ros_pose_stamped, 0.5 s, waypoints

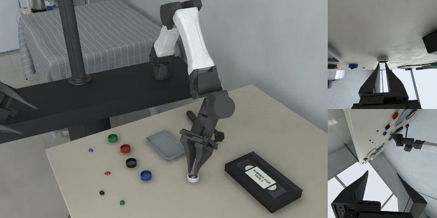R 333 -199 165, 76 63 -18, -37 64 67, 75. L 564 197 28, 44 -60 -67, 80 59 -1, 15. Camera 1247 -135 727, -79 29 -55, 37 93 -4
right_pose: {position: {x: 0.3332, y: -0.1985, z: 0.1653}, orientation: {x: 0.024, y: 0.768, z: 0.422, w: 0.480}}
right_gripper: {position: 0.0750}
left_pose: {position: {x: 0.5643, y: 0.1967, z: 0.0279}, orientation: {x: 0.410, y: 0.816, z: -0.188, w: 0.363}}
left_gripper: {position: 0.0149}

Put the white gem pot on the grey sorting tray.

right_pose: {position: {x: 0.3332, y: -0.1984, z: 0.1654}, orientation: {x: 0.023, y: 0.768, z: 0.422, w: 0.480}}
left_pose: {position: {x: 0.5647, y: 0.1965, z: 0.0332}, orientation: {x: 0.410, y: 0.815, z: -0.187, w: 0.364}}
left_gripper: {position: 0.0193}
